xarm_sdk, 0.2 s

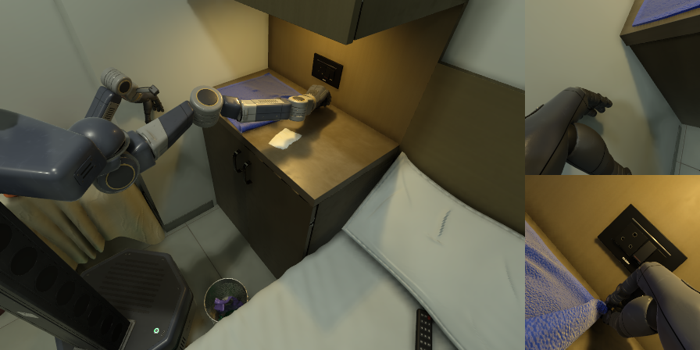R 676 -709 826, 52 -34 -78, 76 -23 61, 0, tips 13 40 125, 21 52 126, 3 48 125, -12 48 122, -28 49 109. L 530 -75 799, 0 0 -100, -100 0 0, 96, tips 15 12 123, 21 -106 124, 4 -106 125, -13 -107 122, -28 -104 102. Camera -321 -631 1417, 69 10 -72, 14 -99 0
right.set_servo_cartesian([675.6, -709.5, 825.7, 142.0, 8.0, 67.1])
right.set_gripper_position(0)
right.move_thumb(12.9, 39.8, 124.5)
right.move_index(20.6, 51.6, 126.0)
right.move_middle(2.9, 48.1, 125.3)
right.move_ring(-12.4, 47.6, 121.8)
right.move_little(-28.0, 49.4, 109.5)
left.set_servo_cartesian([530.1, -75.0, 799.0, -179.9, 0.0, -89.9])
left.set_gripper_position(850)
left.move_thumb(15.1, 12.2, 123.0)
left.move_index(21.0, -105.8, 124.2)
left.move_middle(4.0, -106.3, 125.3)
left.move_ring(-12.5, -106.8, 121.6)
left.move_little(-27.9, -104.0, 102.4)

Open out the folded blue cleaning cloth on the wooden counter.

right.set_servo_cartesian([675.9, -708.8, 827.0, 141.9, 8.0, 67.2])
right.set_gripper_position(33)
right.move_thumb(14.9, 31.8, 123.5)
right.move_index(20.6, 62.6, 126.0)
right.move_middle(3.9, 61.1, 125.3)
right.move_ring(-12.4, 61.6, 122.8)
right.move_little(-28.0, 63.4, 109.5)
left.set_servo_cartesian([530.0, -74.3, 799.3, -179.8, -0.1, -89.9])
left.move_thumb(15.0, 12.0, 123.1)
left.move_index(21.1, -105.6, 124.2)
left.move_middle(4.0, -106.2, 125.3)
left.move_ring(-12.6, -106.9, 121.5)
left.move_little(-28.4, -104.7, 102.2)
